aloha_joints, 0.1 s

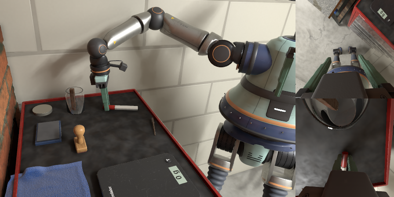R joints 13 110 -36 83 -62 78 -136, 283 -596 16, -7 11 -99, -90 -43 1, 17. L joints 126 8 -87 84 -55 101 -99, 347 -19 240, 0 0 -100, 0 -100 0, 80. Torso joints 363. Camera 955 -184 473, -83 -30 -47, -38 92 7
[2.203, 0.139, -1.512, 1.473, -0.955, 1.756, -1.729, 1.00, 0.235, 1.917, -0.622, 1.441, -1.086, 1.368, -2.371, 0.21, 0.363]

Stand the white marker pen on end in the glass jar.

[2.203, 0.143, -1.511, 1.478, -0.954, 1.755, -1.728, 1.00, 0.261, 1.965, -0.635, 1.481, -1.084, 1.350, -2.345, 0.00, 0.363]
